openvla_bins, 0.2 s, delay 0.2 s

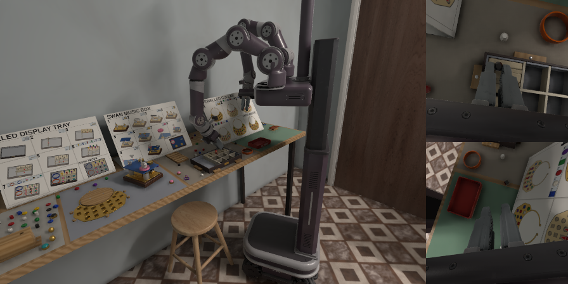R 195 -207 1328, -17 97 -19, -91 -8 41, 15. L 36 22 1185, 51 60 61, 63 23 -74, 11. Base. Camera 497, -7 -93 -36

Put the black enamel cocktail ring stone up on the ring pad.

128 128 128 128 128 128 41 128 129 128 128 128 128 0 128 128 128
